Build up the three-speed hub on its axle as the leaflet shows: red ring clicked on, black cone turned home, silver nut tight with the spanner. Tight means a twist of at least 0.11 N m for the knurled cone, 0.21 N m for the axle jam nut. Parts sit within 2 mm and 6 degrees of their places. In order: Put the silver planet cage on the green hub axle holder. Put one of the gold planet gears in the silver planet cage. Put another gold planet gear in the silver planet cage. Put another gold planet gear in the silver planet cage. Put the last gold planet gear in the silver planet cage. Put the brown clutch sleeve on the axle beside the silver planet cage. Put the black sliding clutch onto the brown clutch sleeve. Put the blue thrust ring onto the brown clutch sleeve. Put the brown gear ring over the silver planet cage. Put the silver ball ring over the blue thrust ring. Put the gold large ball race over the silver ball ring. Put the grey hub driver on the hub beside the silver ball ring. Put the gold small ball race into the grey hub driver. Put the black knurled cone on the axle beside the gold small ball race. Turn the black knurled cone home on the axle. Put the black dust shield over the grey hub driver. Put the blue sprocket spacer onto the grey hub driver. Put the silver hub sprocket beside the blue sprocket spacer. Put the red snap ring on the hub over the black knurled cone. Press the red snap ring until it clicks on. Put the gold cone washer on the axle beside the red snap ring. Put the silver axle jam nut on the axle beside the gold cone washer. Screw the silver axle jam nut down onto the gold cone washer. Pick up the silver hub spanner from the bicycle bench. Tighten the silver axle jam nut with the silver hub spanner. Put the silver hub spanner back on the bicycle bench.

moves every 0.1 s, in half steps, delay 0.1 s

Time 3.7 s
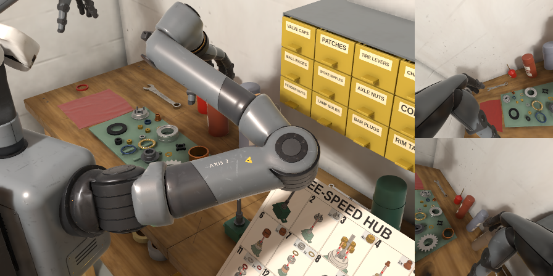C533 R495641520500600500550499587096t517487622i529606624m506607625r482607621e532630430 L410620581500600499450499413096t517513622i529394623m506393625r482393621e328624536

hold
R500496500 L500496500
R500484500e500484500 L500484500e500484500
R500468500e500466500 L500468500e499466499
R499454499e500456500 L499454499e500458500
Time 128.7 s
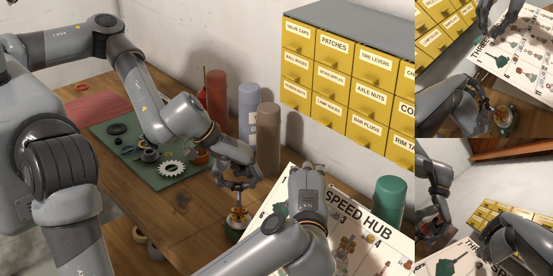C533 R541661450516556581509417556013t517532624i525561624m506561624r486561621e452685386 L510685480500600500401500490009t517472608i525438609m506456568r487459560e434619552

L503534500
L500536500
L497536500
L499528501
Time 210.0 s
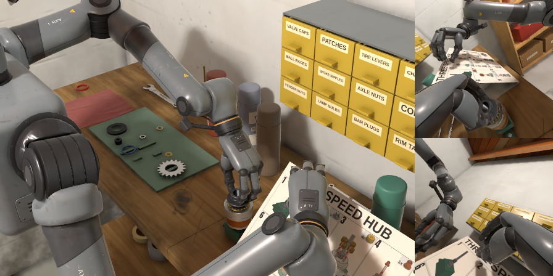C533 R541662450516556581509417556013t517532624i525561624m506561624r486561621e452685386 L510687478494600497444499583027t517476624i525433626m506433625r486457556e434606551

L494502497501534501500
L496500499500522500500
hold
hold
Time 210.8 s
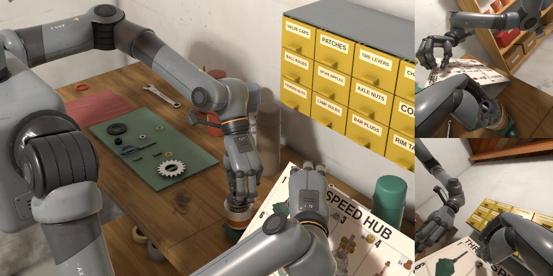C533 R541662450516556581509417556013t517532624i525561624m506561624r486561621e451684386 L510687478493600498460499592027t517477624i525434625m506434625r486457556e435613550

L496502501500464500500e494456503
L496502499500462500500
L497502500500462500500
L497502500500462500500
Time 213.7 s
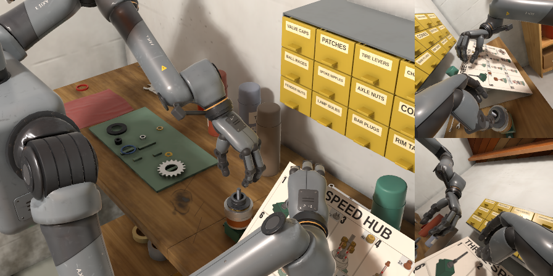C533 R541661450516556581509417555013t517532624i525561624m506561624r486561621e452684386 L509674478495600495419499558039t517481623i526426624m506425624r487460566e431584546

L500500500
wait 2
Lt500501501i500498501m500501500
Lt500508501i501491502m500509497
Lt500519501i502481502m500524480
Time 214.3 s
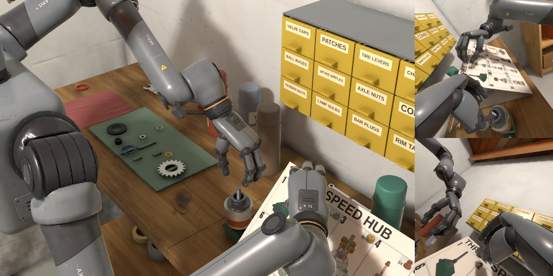C533 R541661450516556581509417555013t517532624i525561624m506561624r486561621e452684386 L510674478495600495419499558040t516481624i526425625m506425624r487460566e431584546

Lt500527499i502477500m500530460
Lt500525497i502479497m500521459
Li501487497m500508474
Lt501506498m500500488
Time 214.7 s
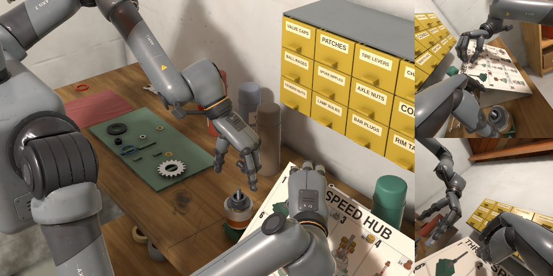C533 R541662450516556581509417556013t517532624i525561624m506561624r486561621e452684386 L510674478495600495419499558062t516507624i528400626m506455588r487460566e431584546

Lm500500495
Lm500500496
hold
hold
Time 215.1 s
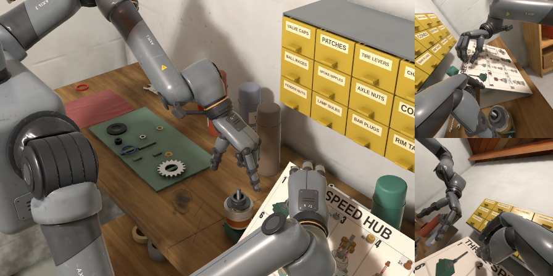C533 R541662450516556581509417556013t517532624i525561624m506561624r486561621e452684386 L510674478495600495419499558071t517513622i529395624m506456575r487460566e431584546

hold
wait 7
L489498523500498500500t500488502i500505501
L476498550t500484500i499510501
L463500574501496499500t500483496i499511501e452486543
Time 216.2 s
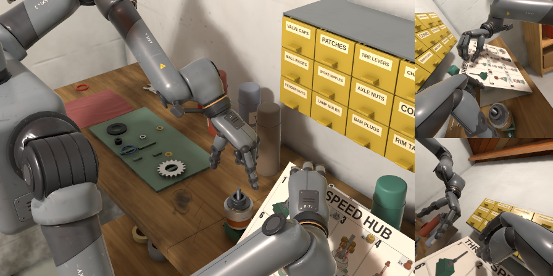C533 R541662450516556581509417555013t517532624i525561624m506561624r486561621e452684386 L508673481495600495418499558064t517507623i529398625m506456575r487460567e429583547

L454502589501494499500t500486490i499512497e441484545
L451506595501494499500t500487486i499512492e435490548
L452512593500494500500t500488489i499513487e435500548
L455518591500494500500t500489493i499511487e438502543
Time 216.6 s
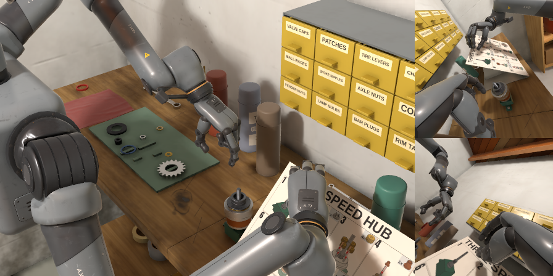C533 R541661450516556581509417555013t517532624i525561624m506561624r486561621e452684386 L499674501497600496416499554035t517487612i527415620m506456575r487460567e417581558

L455522593503494500500t500492497i499510491e439504536
L455524593503494500500t500496499i500506498e441506531
L455524593501494501500t500496499i500501499m500500499r500500499
L454524592501494501500t500501500i500502499m500500501r500500501
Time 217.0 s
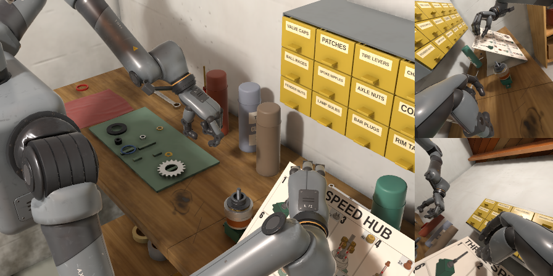C533 R541661450516556581509417555013t517532624i525561624m506561624r486561621e452684386 L490679522498600496413500550021t517478607i526426610m506456575r487460566e403582567

L454526592503494500500t500503500i500502499m500500501r500500501
L456524592501494499500t500501500i500505499m500500498r500500499
L456524592501494499500i500502500m500500499r500500499e439524519
L455524593503494500500t500499500e443524514
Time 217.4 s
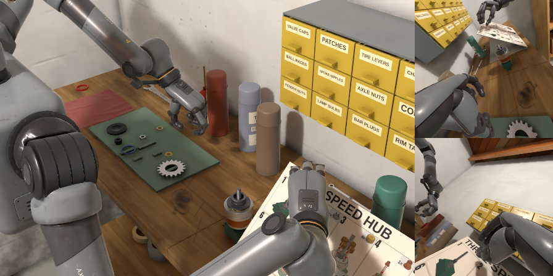C533 R541662450516556581509417555013t517532624i525561624m506561624r486561621e452684386 L480685542499600497411500546020t517479607i526429609m506456574r487460566e389586573

L455524593503494500500t500497500i500502500m500500499r500500498e445528513
L455524593503494500500t500501500i500501500m500500501r500500501e446532511
L455524593503494500500t500498500i500503500m500500499r500500499e452532509
L455524593t500500501i500500501m500500501r500500502e458530506
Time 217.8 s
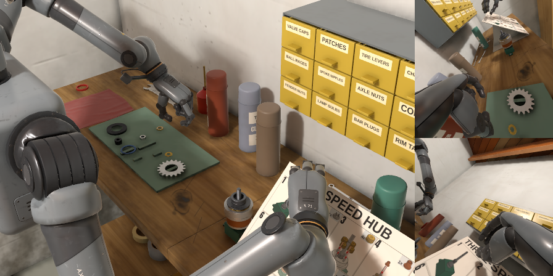C533 R541661450516556581509417555013t517532624i525561624m506561624r486561621e452684386 L470690563499600499409500542018t518478607i526431608m506456574r487460566e376592576

L455524593500496500500t500499500m500500501e463526503
L455524593501494499500i500499500
L456524592503494500500
L461524582503494500500
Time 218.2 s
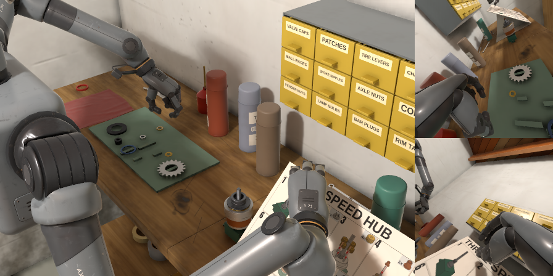C533 R541662450516556581509417556013t517532624i525561624m506561624r486561621e452684386 L461695583500600499408501538017t518477607i526431609m506456575r487460567e368599577

L468526569
L478530548500496500500
L487534527
L494532514e513514504
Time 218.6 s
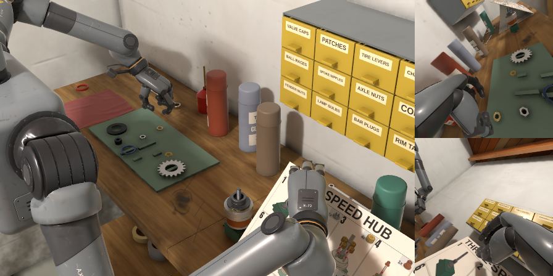C533 R541661450516556581509417556013t517532624i525561624m506561624r486561621e452684386 L455702597500600499406501535017t518477607i526431609m506456575r487460567e365604578

L497528506e514506503
L500518503e506504500
hold
hold
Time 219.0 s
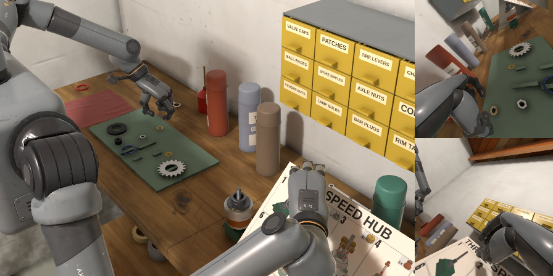C533 R541662450516556581509417556013t517532624i525561624m506561624r486561621e452684386 L455707598500600499406501535017t518477607i526431609m506456575r487460567e368607579

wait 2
L500518500
L501538499
L501544499
L500538500
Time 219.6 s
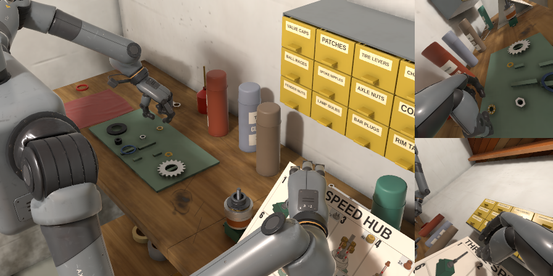C533 R541661450516556581509417555013t517532624i525561624m506561624r486561621e452684386 L454711598500600499406500535017t518477607i526431609m506456575r487460567e369609579

L500528500
L499518499
L500508500
hold
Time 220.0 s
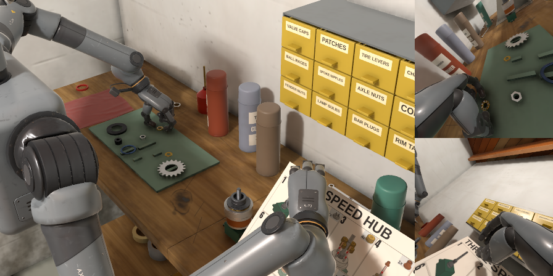C533 R541661450516556581509417556013t517532624i525561624m506561624r486561621e452684386 L455717598500600499406501535017t518477607i526431609m506456575r487460567e371613579

hold
hold
L500504500t499500501i500499501
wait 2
L500506500
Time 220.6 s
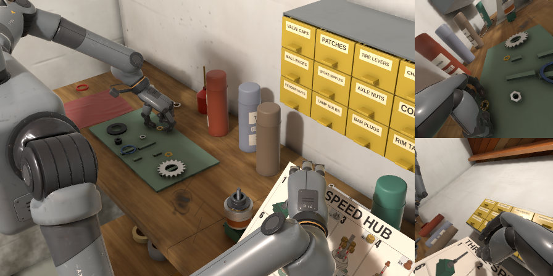C533 R540661450516556581509417555013t517532624i525561624m506561624r486561621e452684386 L455717598500600500406501535017t517477607i526431609m506456575r487460567e371614580

Lt499501501
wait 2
L500504500
L500502500t500498501i500502501
Lt500495500i500505500
hold
Li500505500
Li500505500
Li500505500
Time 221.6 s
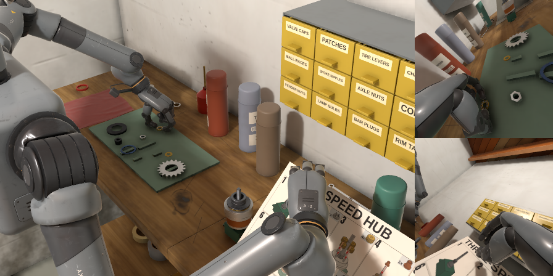C533 R541661450516556581509417555013t517532624i525561624m506561624r486561621e452684386 L455717598500600499406501535011t517473607i526435609m506456575r487460567e371614580

Lt500498500i500505500
Lt500497500i500501500
Lt500500499i500502499m500500499r500500499
Lt500499499i500503498m500500497r500500497
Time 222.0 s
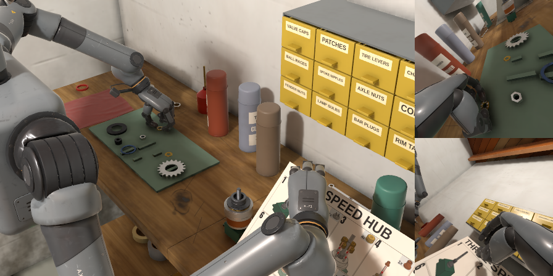C533 R541661450516556581509417555013t517532624i525561624m506561624r486561621e452684386 L455717598501600499406501535008t517471608i525439609m506456575r487460567e371614580

hold
Lt501497500m500500497r500500497
Li500503499m500500497r500500497
Lm500500497r500500497
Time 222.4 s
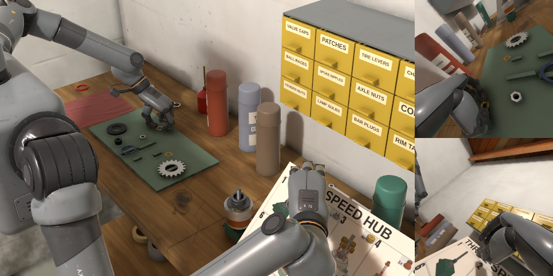C533 R541661450516556581509417555013t517532624i525561624m506561624r486561621e452684386 L455717598500600499406501535007t517471607i525439609m506456572r487460564e371614580

Lt500498500m500500497r500500497
L499500501
L499494501
L500482500m500500499r500499499
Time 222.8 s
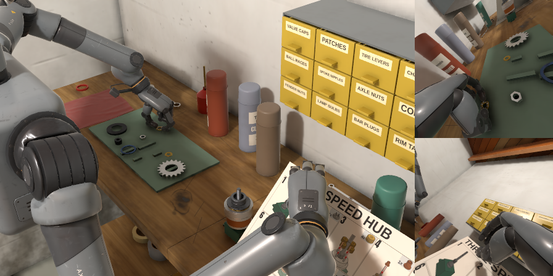C533 R541661450516556581509417555013t517532624i525561624m506561624r486561621e452684386 L455717598500600499406501535007t517471607i525439609m506456568r487460560e371614580

L500468500
L500458497t501497499i500504499e490468496
L503448492
L508442483
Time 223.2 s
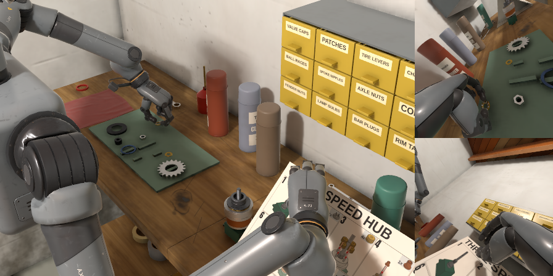C533 R541661450516556581509417556013t517532624i525561624m506561624r486561621e452684386 L454711598500600500406501535007t517471608i525440609m506456568r487459560e369609579

L520446463
L531456441
L539468418e511462494
L546474405e525458494
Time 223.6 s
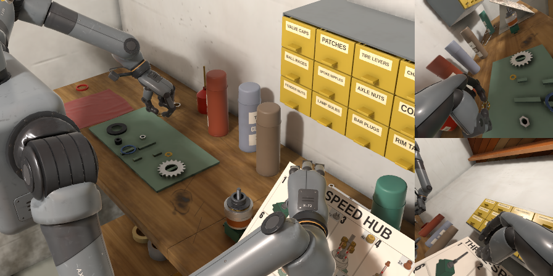C533 R541661450516556581509417556013t517532624i525561624m506561624r486561621e452684386 L458700590500600500406500535007t518472608i525440609m506456567r487459560e367602578

L551476401e538454493
L549478402500498500500e544460493
L548478404t500496499e538476496
L548478401e531496500
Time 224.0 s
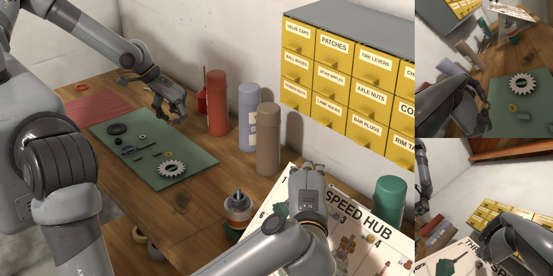C533 R541661450516556581509417555013t517532624i525561624m506561624r486561621e452684386 L468694569500600500406500535006t518471608i525441609m506456567r487459560e375593576

L548476401
L546476402
L549476402
L549478402499498499500
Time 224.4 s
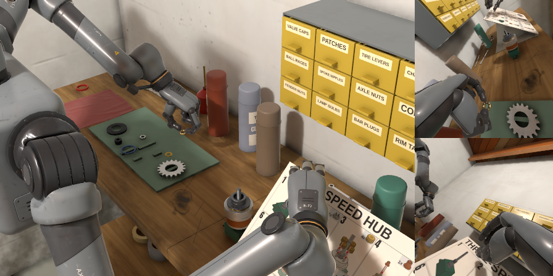C533 R541661450516556581509417556013t517532624i525561624m506561624r486561621e452684386 L479689547500600500406500534006t517471608i525441609m506456567r487459560e382594576

L549476402
L548476404e562510491
L548476404e573510483
L548478404e576510477
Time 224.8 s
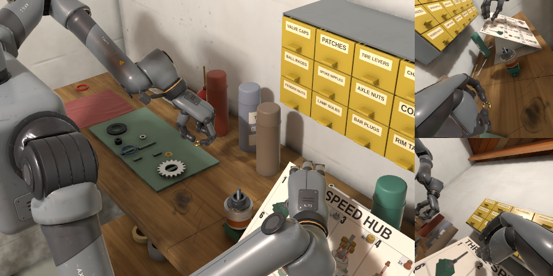C533 R541661450516556581509417556013t517532624i525561624m506561624r486561621e452684386 L489684525500600500406500533006t517471608i525441609m506456567r487459560e395598575

L548478404499498499500e578506470
L548476404
L548480407
L545488409501500499500
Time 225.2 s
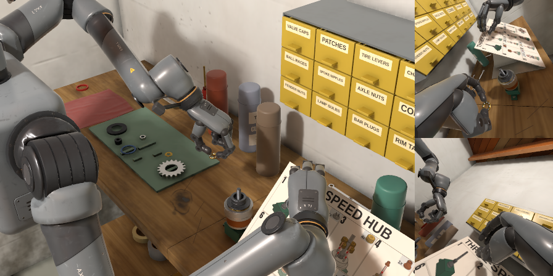C533 R541662450516556581509417556013t517532624i525561624m506561624r486561621e452684386 L499679504500600499405500533006t517471608i525441609m506456567r487459560e412599568

L542494415e568508452
L537498424e559508452
L527506442e544512462
L518516462499498499500e530516473
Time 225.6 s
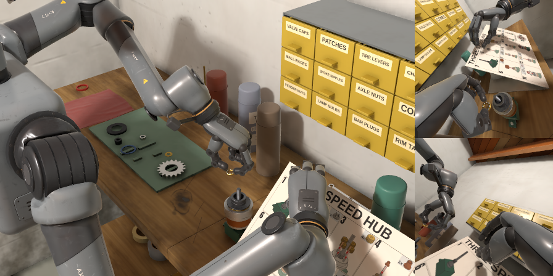C533 R541662450516556581509417556013t517532624i525561624m506561624r486561621e452684386 L508678485500600500405500533006t517471608i525441609m506456567r487459560e427601558

L508524483
L503528497
L500520500
hold
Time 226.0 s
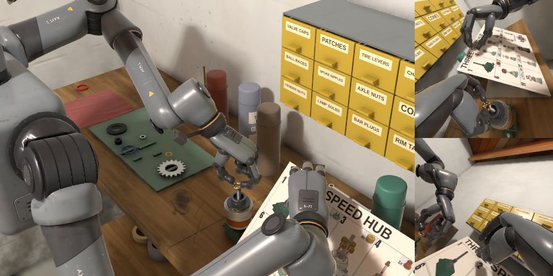C533 R541661450516556581509417556013t517532624i525561624m506561624r486561621e452684386 L511682479500600500405500532006t517471608i525441609m506456567r487459560e432605554

hold
hold
hold
hold
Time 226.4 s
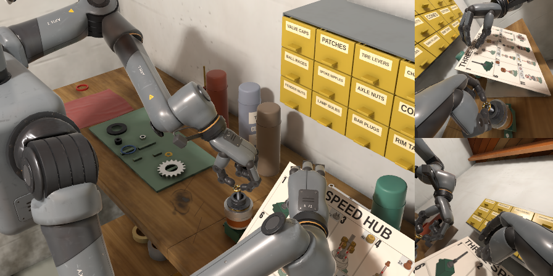C533 R541661450516556581509417556013t517532624i525561624m506561624r486561621e452684386 L511683479501600500405501532006t517471608i525441609m506456567r487459560e432606554

L500502503
L501504504
L501508504
L500510503
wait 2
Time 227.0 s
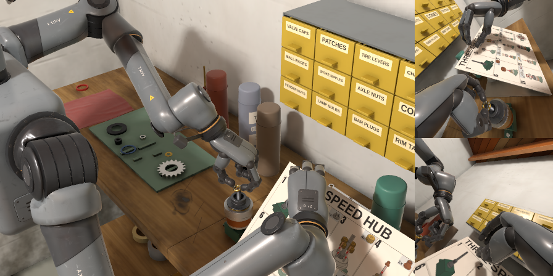C533 R541661450516556581509417555013t517532624i525561624m506561624r486561621e452684386 L511684480501600500405501532006t517471608i525441609m506456567r487459560e432606554

Lt501495498i500503500
L500502500
hold
hold
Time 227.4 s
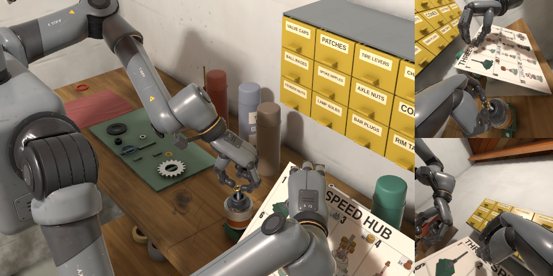C533 R541661450516556581509417555013t517532624i525561624m506561624r486561621e452684386 L511685480501600500405501532005t517471608i525441609m506456567r487459560e432607554

L499500501
L500498503
hold
hold
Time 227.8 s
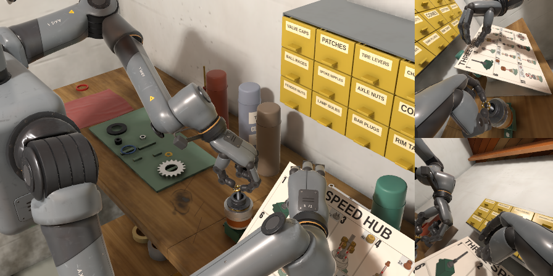C533 R541662450516556581509417555013t517532624i525561624m506561624r486561621e452684386 L511685480501600500405501532005t517470608i525441609m506456567r487459560e432607554

L500500503
L501500504
hold
hold
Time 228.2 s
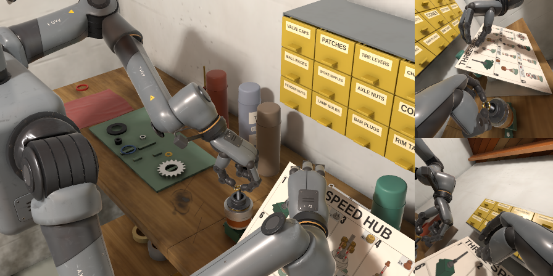C533 R541661450516556581509417555013t517532624i525561624m506561624r486561621e452684386 L511684480501600500405501532005t517470608i525441609m506456567r487459560e431607554

L500502500
hold
L500504500
hold
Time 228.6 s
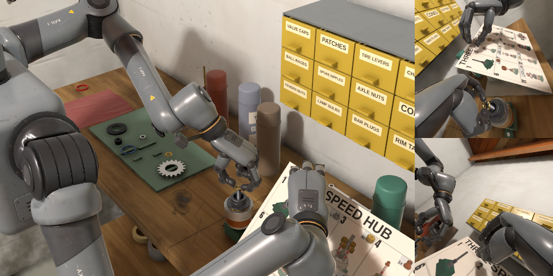C533 R541661450516556581509417555013t517532624i525561624m506561624r486561621e452684386 L511685480501600500405501532005t517470608i525441609m506456567r487459560e431607554

L499506499
hold
L499506499
hold
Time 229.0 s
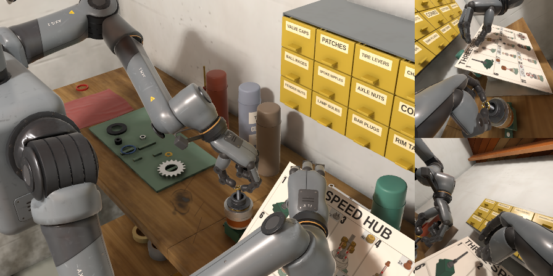C533 R541661450516556581509417556013t517532624i525561624m506561624r486561621e452684386 L511685480501600500405501532005t517470608i525441609m506456567r487459560e432607554

hold
L499498499
L497494497
L497490497
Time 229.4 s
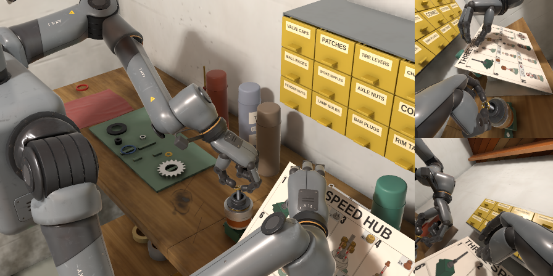C533 R541661450516556581509417556013t517532624i525561624m506561624r486561621e452684386 L511685480501600500405501532005t517470608i525441609m506456567r487459560e432607554

L499488499
hold
hold
hold
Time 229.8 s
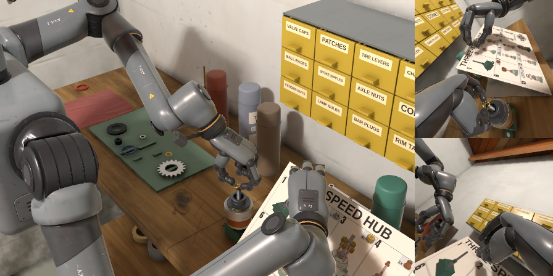C533 R541661450516556581509417555013t517532624i525561624m506561624r486561621e452684386 L511683480501600500405501532005t517470608i525441610m506456567r487459560e431606554

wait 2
L500500497
L499504496
L500504497
hold
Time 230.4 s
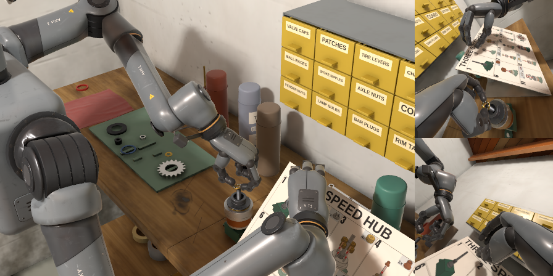C533 R541661450516556581509417556013t517532624i525561624m506561624r486561621e452684386 L511684479501600500405501532005t517470608i525441610m506456567r487459560e432606554

hold
L499500501
L497500500
hold
hold
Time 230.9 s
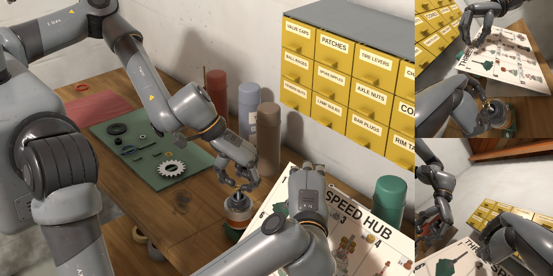C533 R541661450516556581509417556013t517532624i525561624m506561624r486561621e452684386 L511684479501600500405501532005t517470608i525441610m506456567r487459560e432607554

L501500499
hold
hold
hold
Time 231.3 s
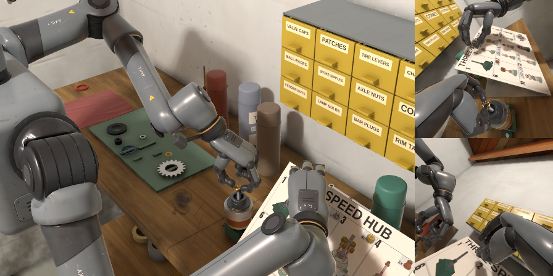C533 R541661450516556581509417556013t517532624i525561624m506561624r486561621e452684386 L511684479501600500405501532005t517470608i525441610m506456567r487459560e432607554

L501500501
hold
hold
L499502501
L497504500
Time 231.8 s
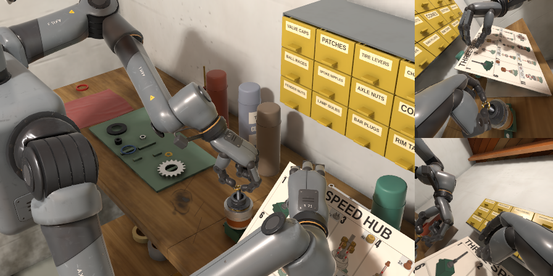C533 R541661450516556581509417556013t517532624i525561624m506561624r486561621e452684386 L511684479501600500405501532005t517470608i525441610m506456567r487459560e432607554

hold
hold
hold
L500498500
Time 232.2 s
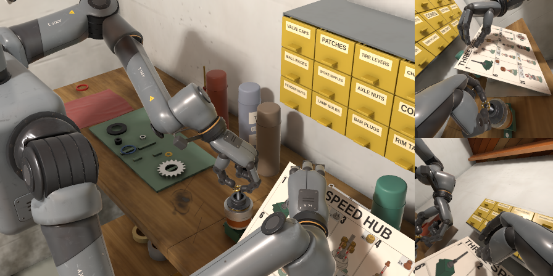C533 R541661450516556581509417556013t517532624i525561624m506561624r486561621e452684386 L511684479501600500405501532005t517470608i525441610m506456567r487459560e432607554

L500496497
hold
L500498497
hold
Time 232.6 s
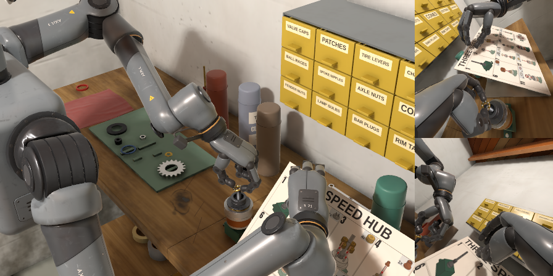C533 R541661450516556581509417556013t517532624i525561624m506561624r486561621e452684386 L511684479501600500405501532005t517470608i525441610m506456567r487459560e432607554

L500500497
hold
hold
L499502501
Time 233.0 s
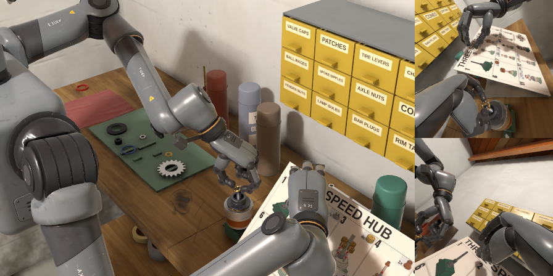C533 R541661450516556581509417556013t517532624i525561624m506561624r486561621e452684386 L511684478501600500405501532005t517470608i525441610m506456567r487459560e432607553

hold
L500504500
L501504501
L500506503
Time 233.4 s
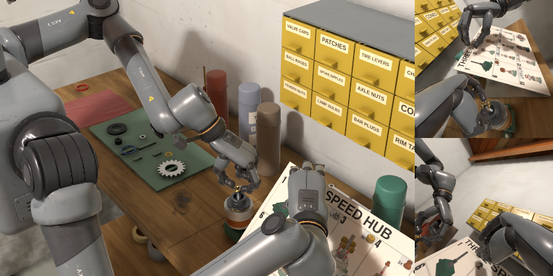C533 R541661450516556581509417556013t517532624i525561624m506561624r486561621e452684386 L511684479501600500405501532005t517470608i525441610m506456567r487459560e432607553

hold
L500506503
hold
hold
